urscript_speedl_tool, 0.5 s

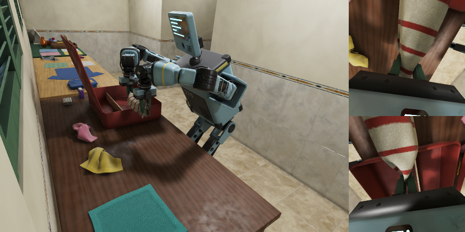R -244 475 1182, 0 100 1, -84 1 -54, 6. L -126 475 1000, 2 100 0, 85 -2 53, 28. Base. Camera 654, 3 45 89, 100 -6 0

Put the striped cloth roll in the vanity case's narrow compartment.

speedl(in_tool([0.000, 0.000, 0.000, 0.00, 0.00, 0.00]), a=5) # right
rq_move(246) # right
speedl(in_tool([0.000, 0.000, 0.000, 0.00, 0.00, 0.00]), a=5) # left
rq_move(206) # left
set_base([0.002, -0.044, 0.000])
